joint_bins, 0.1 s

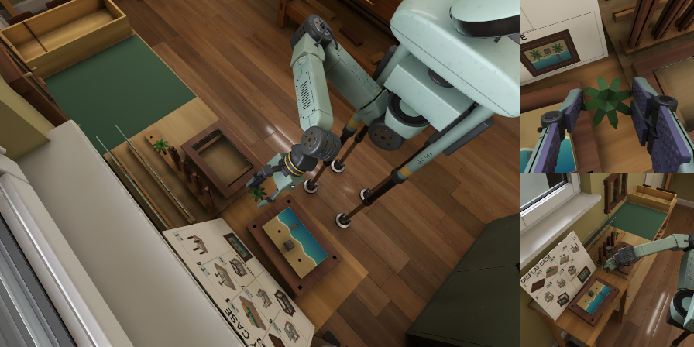R joints 83 109 -70 132 -95 81 74, 671 -107 145, 53 -19 -83, -33 -94 1, 51. Torso joints 597. Base. Camera 878 69 894, -30 -27 -91, -76 64 7

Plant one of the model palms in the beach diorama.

113 130 127 129 126 136 143 106 128 128 128 128
